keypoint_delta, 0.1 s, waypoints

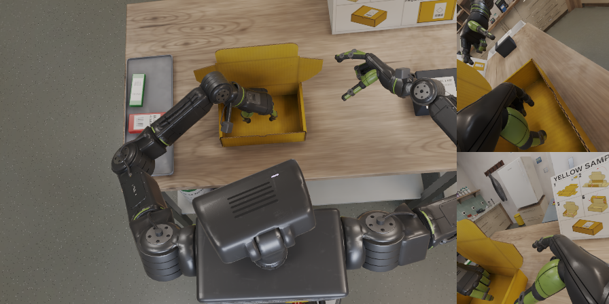R 192 1157 597, -86 50 -5, -5 1 100, 96, tips 15 -12 123, 23 105 124, 6 104 125, -10 40 66, -22 39 59. L -35 1273 533, -1 100 1, -100 -1 -5, 34, tips 16 -13 125, 15 -80 126, 6 -43 74, -10 -40 66, -21 -39 59. Base. Camera 2179, -9 94 32, 100 10 0

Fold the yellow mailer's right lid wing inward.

R499499502502503503501502494t500507501i500491501m500492500r500500499l501500499 L500499500496500500505500500t500500500i500501500m500500500r500500500l500500500 B500500500
